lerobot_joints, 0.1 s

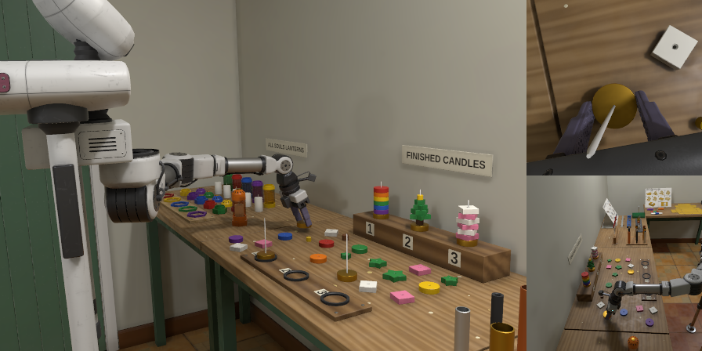R joints -69 92 96 65 86 64 -3, 836 402 39, 37 5 -93, 14 -99 0, 50. Torso joints 578. Base. Camera 161 -1128 483, 32 93 -17, 94 -33 -3
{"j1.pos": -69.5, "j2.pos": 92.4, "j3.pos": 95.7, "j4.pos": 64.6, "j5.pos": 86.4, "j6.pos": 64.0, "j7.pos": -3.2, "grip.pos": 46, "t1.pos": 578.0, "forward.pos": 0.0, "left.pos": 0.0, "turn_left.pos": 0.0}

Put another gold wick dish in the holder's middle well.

{"j1.pos": -72.7, "j2.pos": 95.7, "j3.pos": 95.2, "j4.pos": 74.4, "j5.pos": 86.8, "j6.pos": 65.0, "j7.pos": -10.8, "grip.pos": 40, "t1.pos": 578.0, "forward.pos": 0.0, "left.pos": 0.0, "turn_left.pos": 0.0}
